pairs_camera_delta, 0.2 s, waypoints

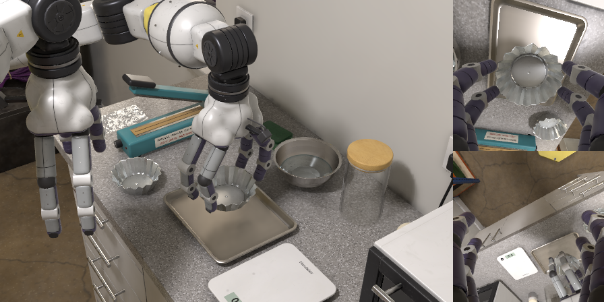R -274 54 1131, 1 80 60, -9 -59 80, 202, tips 29 -117 235, 29 116 235, -29 116 235, -29 -116 235. L 1 69 1394, -1 80 60, -71 42 -57, 125, tips 29 77 234, 29 -74 235, -29 -75 234, -29 76 234. Camera 987, -1 -80 -60

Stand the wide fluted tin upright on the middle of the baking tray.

R: position x=+0 y=+0 z=+0 rotation rx=+0.1 ry=+0.1 rz=-0.1 index index_x=+0 index_y=+0 index_z=+0 middle middle_x=+0 middle_y=+0 middle_z=+0 | L: position x=+2 y=+6 z=+0 rotation rx=-0.5 ry=+0.7 rz=-0.8 grip=-15 thumb thumb_x=+0 thumb_y=-3 thumb_z=+0 index index_x=+0 index_y=+7 index_z=+0 middle middle_x=+0 middle_y=+8 middle_z=+0 ring ring_x=+0 ring_y=-9 ring_z=+0
